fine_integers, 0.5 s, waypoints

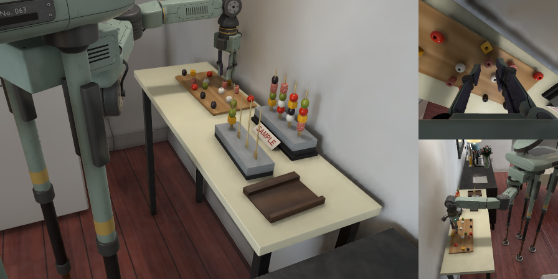R 833 64 76, 0 0 -100, 7 -100 0, 32. Base. Camera -249 -710 598, 67 52 -53, 63 -78 4
83310,6435,7621,31395,1065,-6,3169,0,0,0

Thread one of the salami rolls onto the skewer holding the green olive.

83260,6357,4825,31385,1036,-10,3170,0,-2,0
